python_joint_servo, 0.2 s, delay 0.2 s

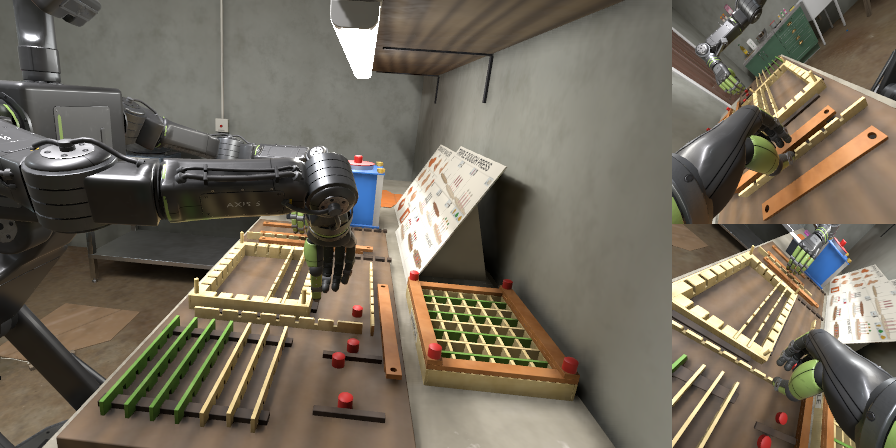R joints 82 28 -75 47 113 -82 -74, 600 -174 935, 0 0 -100, -1 100 0, 18, tips 15 30 124, 21 63 125, 4 63 125, -13 63 122, -28 65 109. L joints 62 51 -58 71 120 -84 -83, 500 253 901, 0 -23 -97, 11 97 -22, 13, tips 15 -33 124, 21 -61 125, 4 -61 126, -13 -61 122, -27 -63 109. Torso joints 393. Base. Camera 658 -793 1232, -6 96 -28, 99 8 7
right.servo_j([1.440, 0.487, -1.313, 0.816, 1.975, -1.439, -1.292])
right.gripper.move(0.018)
right.move_thumb(0.015, 0.030, 0.124)
right.move_index(0.021, 0.063, 0.125)
right.move_middle(0.004, 0.063, 0.125)
right.move_ring(-0.013, 0.063, 0.122)
right.move_little(-0.028, 0.065, 0.109)
left.servo_j([1.090, 0.882, -1.020, 1.236, 2.092, -1.471, -1.457])
left.gripper.move(0.013)
left.move_thumb(0.015, -0.033, 0.124)
left.move_index(0.021, -0.061, 0.125)
left.move_middle(0.004, -0.061, 0.126)
left.move_ring(-0.013, -0.061, 0.122)
left.move_little(-0.027, -0.063, 0.109)
torso.move(0.393)
base.move(0.000, 0.000, 0.000)

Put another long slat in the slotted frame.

right.servo_j([1.440, 0.486, -1.315, 0.817, 1.972, -1.438, -1.292])
right.move_thumb(0.015, 0.031, 0.124)
right.move_index(0.021, 0.063, 0.126)
right.move_middle(0.004, 0.064, 0.125)
right.move_ring(-0.013, 0.064, 0.122)
left.servo_j([1.081, 0.877, -1.020, 1.222, 2.088, -1.469, -1.471])
left.move_thumb(0.015, -0.033, 0.125)
left.move_little(-0.027, -0.064, 0.109)
